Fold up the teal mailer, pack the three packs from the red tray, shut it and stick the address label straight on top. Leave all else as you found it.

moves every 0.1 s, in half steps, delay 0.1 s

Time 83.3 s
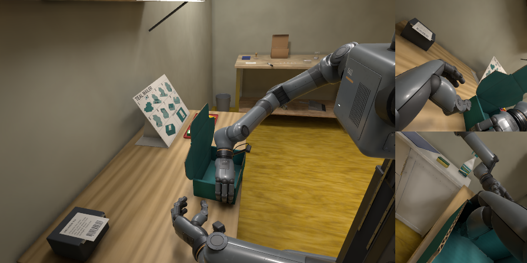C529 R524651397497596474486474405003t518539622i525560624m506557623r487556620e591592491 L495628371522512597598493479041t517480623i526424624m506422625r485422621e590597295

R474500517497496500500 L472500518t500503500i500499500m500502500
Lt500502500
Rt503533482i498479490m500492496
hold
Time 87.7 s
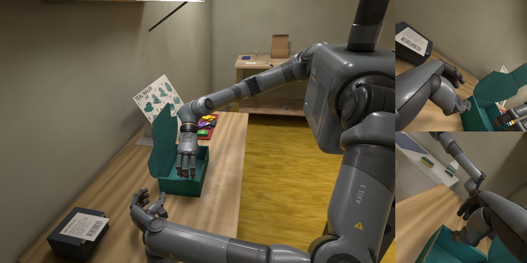C529 R494627406498597475486475404037t517520624i526574624m506574624r485574621e562583500 L462628381521511597598494480040t517481623i526425625m506425624r485424621e558598307

R492508580514518497500t500497500i500502500m500502500r500502500 L424500544510498507500
R493506578515518495500t500494500i501506500m500506500r499506500 L452500529507498504500
R495506574515518495500t500498500i500502500m500502500r500502500 L485500508
R496504572514518497500t500493500i501507500m500507500r499507500
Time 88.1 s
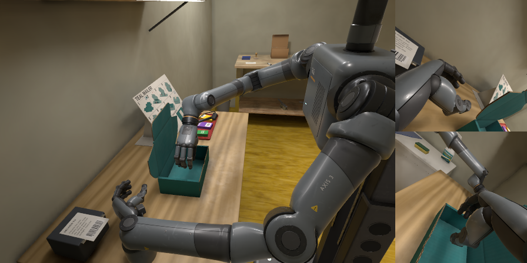C529 R492629424498599486473486405048t517515624i526579624m506579624r485579621e567579508 L447627390520503598598500480040t517481623i526425625m506425624r485424621e544600323

R497504571514518497500t500498500i500502500m500501500r500502500
R496512567514516497500t500494500i501506500m500506500r499506500
R494524557511514497500t500498500i500502500m500502500r500502500
R496540537507508498500t500493500i501507500m500507500r499507500
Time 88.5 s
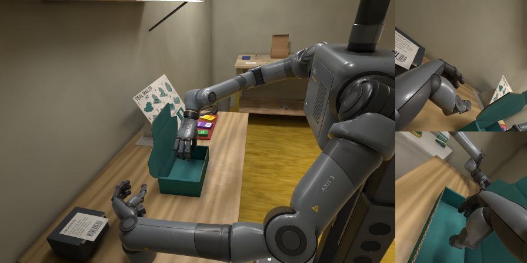C529 R491630437499600495461495408057t517510624i527583624m506584624r484584621e572575514 L447627389519503598598500481040t517481623i526425625m506425624r485424621e545600323

R498552520504504498500t500493500i501507500m500507500r499507500 L502500507
R502564507e500516492 L509500538
R501572501 L514500570
R500568500 L521498568
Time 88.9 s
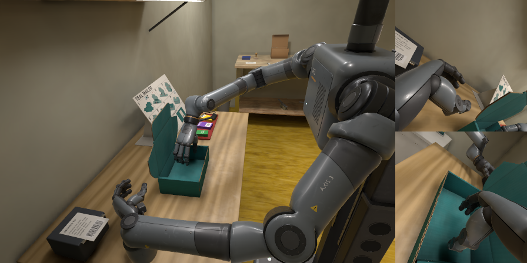C529 R490641444501600500456500410073t517502624i528592624m506592624r483592621e573578514 L447627392519503598598500481040t517481623i526425625m506425624r485424621e545601324

R500560500t500499500 L526496546t500501500m500499500e517508491
R501548499 L542498519e529508472
R501532499 L554496501
R504530501m500502501 L557492506499500501500
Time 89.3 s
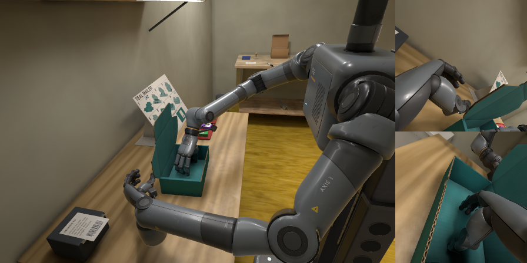C529 R490653444500600499456499410076t517499624i528593624m506591624r483593621e573583511 L453627403519504598598500481040t516481623i526425625m506424625r485424621e549603322

Rt500502500m500503501 L550492522t501501500r500501500
Rt500503500m500504501 L540490539497500500500i500501500m500502500
Rm500505502 L530486550t501502501i500502500m500503500r500502500
Rt500505501i500502501m500506502 L519484550497502500500t501500501m500501500r500504500
